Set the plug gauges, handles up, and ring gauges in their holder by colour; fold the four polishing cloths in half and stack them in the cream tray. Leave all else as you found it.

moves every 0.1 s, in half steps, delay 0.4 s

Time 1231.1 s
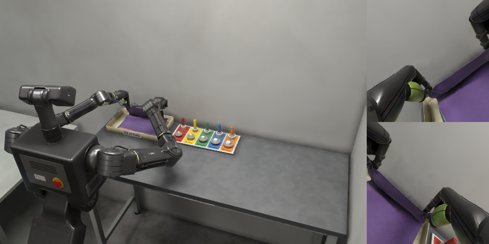C535 R452769656508591540519460590000t512536624i517547624m507545563r489543556l478542551e472756546 L406770674518591536458540419000t510458624i517450625m507455562r490457556l478458551e320755606

R488520474498500500500 L488520474497500504500e485508495
R488520474496500501500 L488520474e485506495
R488518474 L488520474498500502500
R488516474 L488518476496500501500
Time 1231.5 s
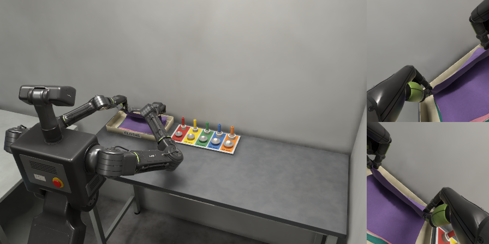C535 R449775650507593537519462591000t512536624i517547624m507545563r489543556l478542551e473760542 L403776668517593533457537418000t510458624i517450625m507455562r490457556l478458551e315760604

R490516476498500500500 L489516478
R491512480 L493512481
R492510485498500500500 L492510485
R496506489 L494504489498500502500
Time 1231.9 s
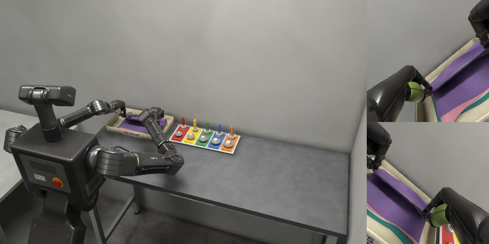C535 R447779645507593535519464591000t512536624i517547624m507545563r489543556l478542551e474762540 L401781664516593532457536417000t510458624i517450625m507455562r490457556l478458551e312761603

R497504491 L495504491
hold
R499498496
L498498498
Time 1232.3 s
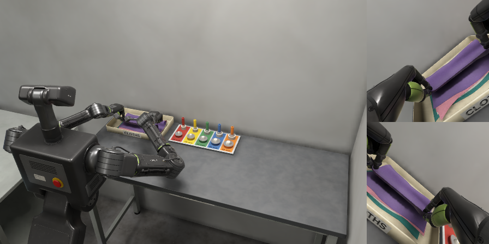C535 R445782641507594534519465592000t512536624i517547624m507545563r489543556l478542551e474764537 L399784660516594531456535417000t510458624i517450625m507455562r490457556l478458551e310763601

R498498498
hold
hold
Rt504514495i502489495r500500501 Lt506487496i502513495m500500501
Rt503504498i500502500m500499505l501498502 L499496496t506499499i500501499m500501505r500502503l500500501
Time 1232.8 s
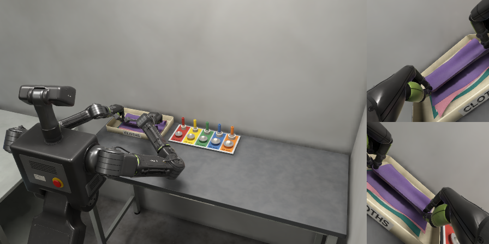C535 R445783641507594534519465592000t512536624i517547624m507545563r489543556l478542551e474765536 L399784659515594530456534417000t510458624i517450625m507455562r490457556l478458551e310764601

R500496498t503493500i498517502m500501507r500498505l501497505 Lt506513500i499486500m500503508r500502507l500501504
Rt502489500i496526502m499499510r500497508l501498508 Lt506517500i498478501m500501507r500502508l501502505
Rt502487501i497521500 L499496496t505516500i498478499m500500506
R498496498t500493500i498509499m500500502r500499505 Lt501509500i499490499m500499505r500501503
Rt500498500i499501499m500500501 L499498496t500502500i500499499m500500502r500500502l500500502
R498494498i500499500 L499496496i500502500m500500501
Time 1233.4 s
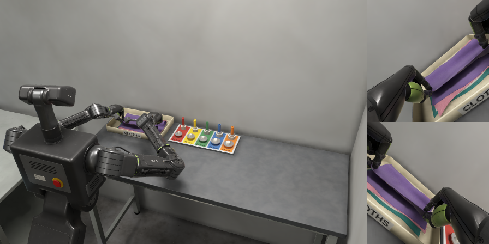C535 R445783641507594534519465592001t514534624i517555625m507545569r490542559l479539554e474765536 L399784659515594530456534417000t514464624i516445626m507457569r490459561l478459554e309764601

R497488493e506490503 L495488491l500500502
R496480487 L494478487
R493472479498500502500 L491472478
R489466470i500499500 L487466469l501501501
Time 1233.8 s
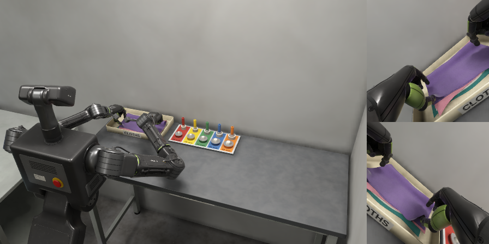C535 R445783640507594534519465592017t515524624i515570625m506544573r490540565l479539559e474765536 L399784658515594530456534417018t516476624i515429625m507456574r490460565l478460557e309764601

R487464455496500501500 L479466458496500501500
R485466443492500501500 L472466447493500503500
R481464432489500502500 L468466436491500505500
R480462428489500502500 L465466433491500505500e479484505
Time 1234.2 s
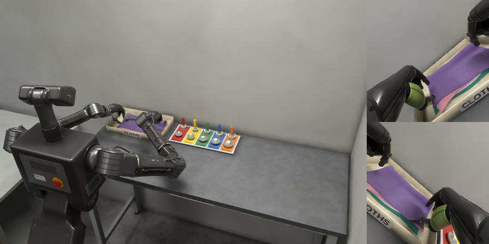C535 R444779638507594534519466592017t515524624i515570625m506543574r490540566l479539559e476763536 L398780656515594530456534417017t515475624i515431625m507457574r490459566l478460559e308763601

R483464432489500502500 L468466436491500505500
R484468439489500502500 L471470440491500505500
R486474449492500501500 L476474451493500505500
R489480460494500501500e508486501 L480478462495500503500
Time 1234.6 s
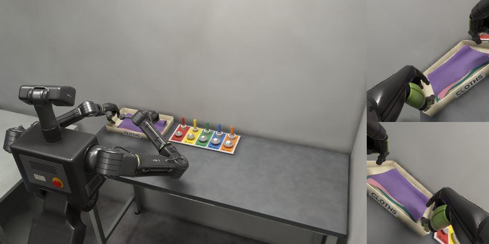C535 R441772626506596529519470594017t515525624i515569625m506543574r490540566l479539559e479761533 L392773645514595526456530415017t515475624i515431625m507457574r490459566l479461560e304762601

R491484470494500501500 L486484473496500501500
R493488479 L491488480
R496492487 L494492487498500502500
R497496491
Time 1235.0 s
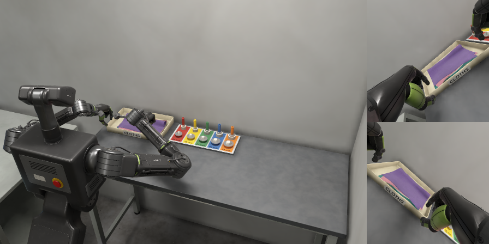C535 R438766613505597523520476595017t515525624i515569625m506543574r490540566l479539559e482759532 L386767632511597521455524414017t515475624i515431625m507457574r490459566l479461560e301759602

L499498496
R498498498
hold
hold
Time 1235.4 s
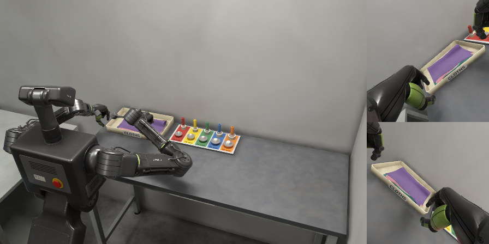C535 R436763608504598521520479596017t515525624i515569625m506543574r490540566l479539559e483757532 L384765628510598519455521413017t515475624i515431625m507457574r490459566l479461560e300758602

R500496498t500488500i500512500 L498496498t500514500i500487500
R501494496t500476500i500524500 L496494497t500525500i500475500
R501490494t500466499i500533499 L494490497t500532500i500470500
R501488492t500474498i500524498 L495488495t500525498i500479499
R501486492i500512498 L493486495i500488498
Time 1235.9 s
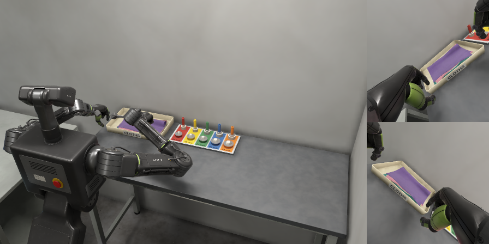C535 R436763608504598520520479596017t515525624i515569625m506543574r490540566l479539559e483757532 L384765627510598519455521413017t515475624i515431625m507457574r490459566l479461560e300758602

R504486490 L491486494
R504484488 L489484494
R504482488 L489482494
R504482488 L489482494
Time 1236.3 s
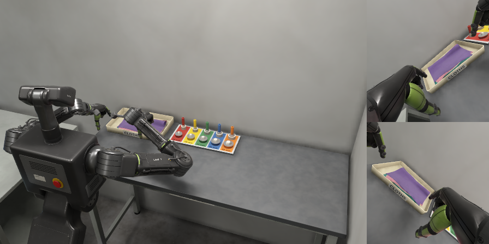C535 R437762607504598520520479596068t515490624i515603624m506544574r490540566l479539559e483756532 L383763627510598519455521413068t515510624i515397625m507456574r490459566l479461560e300758602

R504484488 L489482494500500502500
R504482488 L489482494
R504482488 L489482494
R502482488 L489484494
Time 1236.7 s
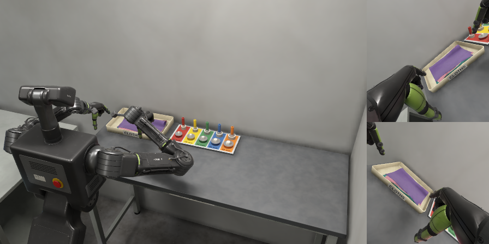C535 R438759605504598521520479596071t515488623i515605624m506544574r490540566l479539559e484755531 L381760626510598519455521413072t515512623i515394624m507456574r490459566l479461560e299756603

R502482488 L489482494
R504484488 L491484494
R504486490498500500500 L491486494
R501486492 L493486495
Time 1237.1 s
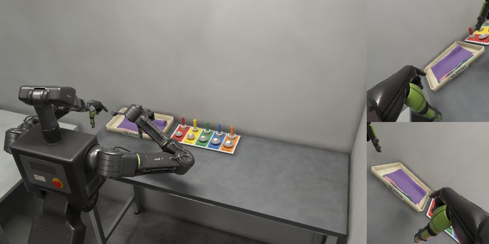C535 R439756603504598520520479596071t515488623i515605624m506544574r490540566l479539559e485753531 L379757625509598519455521413072t515512623i515394624m507456574r490459566l479461560e298755604

R501488494 L494488497
R501492494 L496492497e491490503
R501494494 L496494497e494492501
hold
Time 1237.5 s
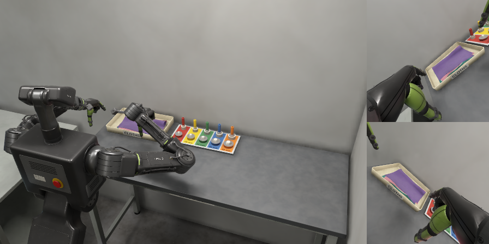C535 R440753601504598520520480596071t515488623i515605624m506544574r490540566l479539559e486751531 L377754624509598518455521413072t515512623i515394624m507456574r490459566l479461560e298753604

L498498498
L498498498
hold
hold
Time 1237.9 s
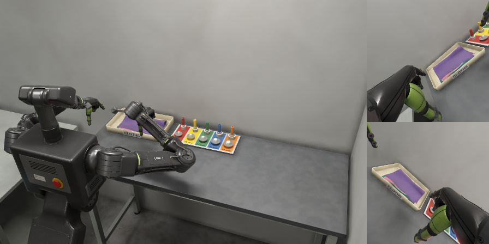C535 R440751600504598520520480596071t515488623i515605624m506544574r490540566l479539559e487750531 L376752624509598519455521413072t515512623i515394624m507456574r490459566l479461560e297751604

B498500500
B489500500
B474500500
R496492489502500500500 B460500500
R494490485 B450500500
B445500500
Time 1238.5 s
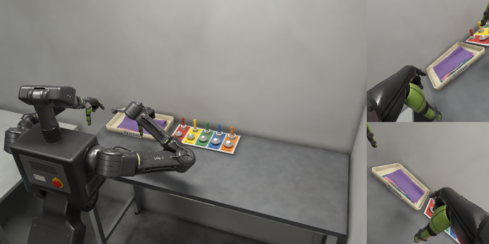C535 R440751599504598519520480596071t515488623i515605624m506544574r490540566l479539559e486750531 L376752624509598518455520413072t515512623i515394624m507456574r490459566l479461560e297751604

B446500500
B454500500
B466500500
B482500500
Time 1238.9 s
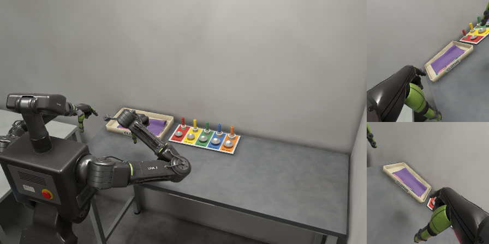C535 R433750581504598520520479596072t515488623i515605624m506544574r490540566l479539559e481750516 L369752606510598519455521413072t515512623i515394624m507456574r490459566l479461560e291751590

hold
hold
hold
hold
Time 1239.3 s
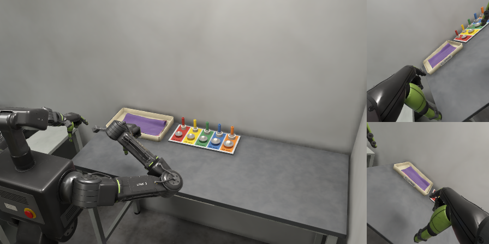C535 R426750564504598520520479596072t515488623i515605624m506544574r490540566l479539559e474750497 L362751588509598519455521413072t515512623i515394624m507456574r490459566l479461560e284751571

hold
hold
hold
hold
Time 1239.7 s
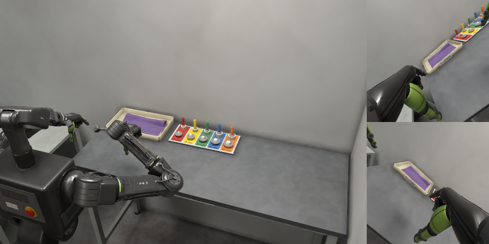C535 R427751566504598520520480596072t515488623i515605624m506544574r490540566l479539559e474750496 L363753590509598518455520413072t515512623i515394624m507456574r490459566l479461560e284751570

hold
R498498498
hold
hold
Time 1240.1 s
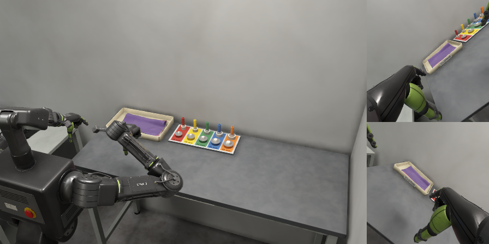C535 R427751565504598520520480596072t515488623i515605624m506544574r490540566l479539559e474750496 L363752589509598519455521413072t515512623i515394624m507456574r490459566l479461560e284751569

hold
hold
hold
hold
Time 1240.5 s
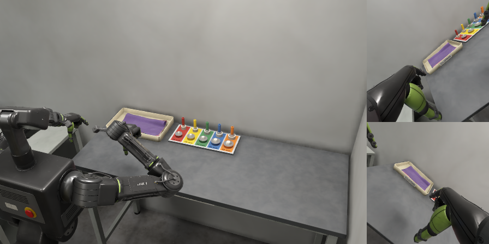C535 R427751565504598520520480596072t515488623i515605624m506544574r490540566l479539559e474750496 L363752589509598518455521413072t515512623i515394624m507456574r490459566l479461560e284751570

hold
hold
hold
hold
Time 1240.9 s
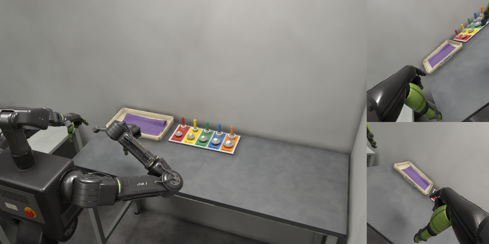C535 R427751565504598520520480596072t515488623i515605624m506544574r490540566l479539559e474750496 L363752589509598518455521413072t515512623i515394624m507456574r490459566l479461560e284751570

hold
hold
hold
hold
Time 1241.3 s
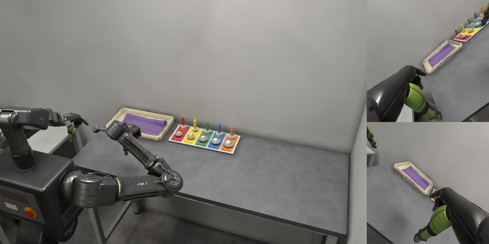C535 R427751565504598520520480596072t515488623i515605624m506544574r490540566l479539559e474750496 L363752589509598518455521413072t515512623i515394624m507456574r490459566l479461560e284751570

done
